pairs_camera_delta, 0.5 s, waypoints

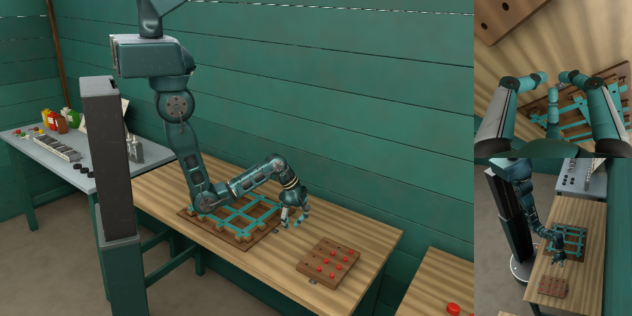R 192 235 1283, -4 90 43, -99 -10 13, 23, tips 0 -20 152, 17 10 152, -17 10 152. Base. Camera 836, 2 -90 -43

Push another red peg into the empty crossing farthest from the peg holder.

position x=+129 y=+54 z=-79 rotation rx=-0.2 ry=+6.8 rz=+2.3 thumb thumb_x=+0 thumb_y=+0 thumb_z=+0 index index_x=+0 index_y=+0 index_z=+0 middle middle_x=+0 middle_y=+0 middle_z=+0 | base forward=+0 left=+0 turn_left=+0.0
